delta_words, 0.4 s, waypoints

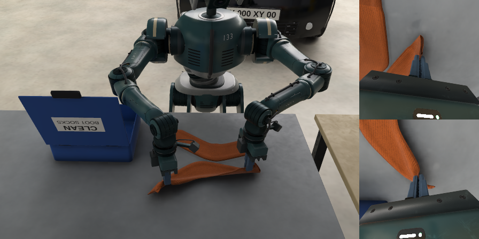R -48 777 722, 1 100 -1, 23 -1 -97, 3. L 213 777 778, -2 100 1, 23 1 -97, 3. Base. Camera 831, -1 60 80, 100 1 0

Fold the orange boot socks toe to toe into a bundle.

R right 2 up 80 away 11 tipaway 1 close 3 L right 3 up 80 away 3 tipright 1 close 3 B500500500
